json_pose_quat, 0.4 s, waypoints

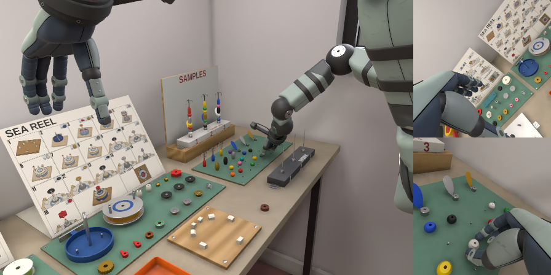R 590 -314 799, 42 7 -90, 18 -98 1, 9, tips 13 24 104, 13 55 106, 6 36 62, -8 34 56. L 435 504 1198, -1 0 -100, -100 0 1, 81, tips 13 10 103, 18 -89 104, 3 -89 105, -11 -90 102. Base. Camera 107 697 1294, 56 -75 -36, -81 -59 -3
{"right": {"position": [0.590, -0.314, 0.799], "rotation": [0.016, -0.972, -0.089, -0.218], "gripper": 0.009, "thumb": [0.013, 0.024, 0.104], "index": [0.013, 0.055, 0.106], "middle": [0.006, 0.036, 0.062], "ring": [-0.008, 0.034, 0.056]}, "left": {"position": [0.435, 0.504, 1.198], "rotation": [0.002, 0.707, -0.707, -0.003], "gripper": 0.081, "thumb": [0.013, 0.010, 0.103], "index": [0.018, -0.089, 0.104], "middle": [0.003, -0.089, 0.105], "ring": [-0.011, -0.090, 0.102]}, "base": [0.000, 0.000, 0.000]}

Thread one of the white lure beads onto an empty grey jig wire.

{"right": {"position": [0.590, -0.312, 0.796], "rotation": [0.019, -0.972, -0.089, -0.217], "gripper": 0.001, "thumb": [0.012, 0.027, 0.104], "index": [0.013, 0.048, 0.105], "middle": [0.005, 0.036, 0.062], "ring": [-0.008, 0.034, 0.055]}, "base": [0.000, 0.000, 0.001]}
